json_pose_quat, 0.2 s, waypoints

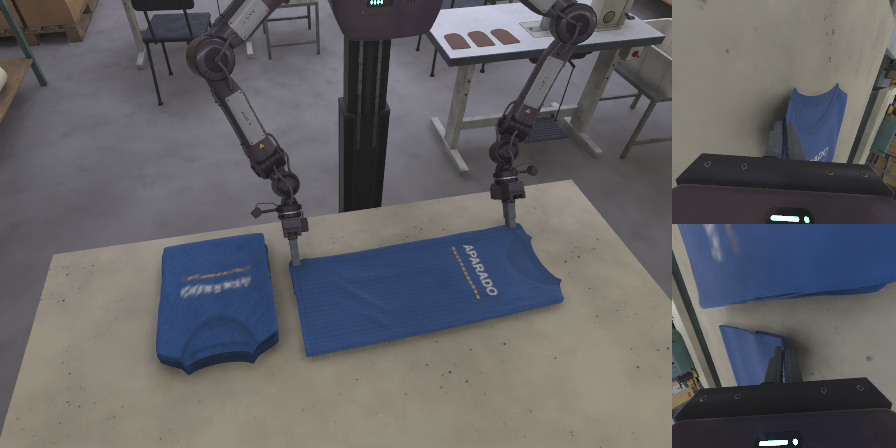R 462 -313 27, 67 0 -74, -74 0 -67, 3. L 440 312 29, 67 0 -74, 74 0 67, 5. Base. Camera 1242 -337 1000, -67 12 -73, 18 98 -1
{"right": {"position": [0.462, -0.313, 0.027], "rotation": [0.254, -0.659, 0.661, -0.252], "gripper": 0.003}, "left": {"position": [0.440, 0.312, 0.029], "rotation": [0.253, 0.660, 0.661, 0.255], "gripper": 0.005}, "base": [0.000, 0.000, 0.000]}

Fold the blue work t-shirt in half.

{"right": {"position": [0.462, -0.313, 0.028], "rotation": [0.254, -0.659, 0.661, -0.253], "gripper": 0.023}, "left": {"position": [0.440, 0.311, 0.029], "rotation": [0.253, 0.659, 0.660, 0.255], "gripper": 0.023}}
